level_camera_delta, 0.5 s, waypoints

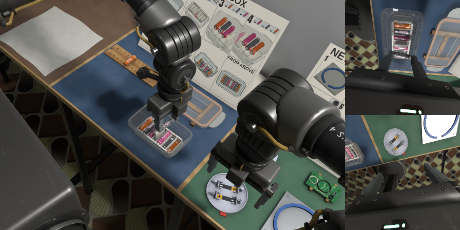R 188 645 299, 0 100 0, 77 0 -64, 110. L 49 737 517, 0 100 0, 73 0 68, 49. Camera 825, 7 81 59, 100 -9 0

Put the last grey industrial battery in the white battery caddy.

R500500500 L509512483500485499490
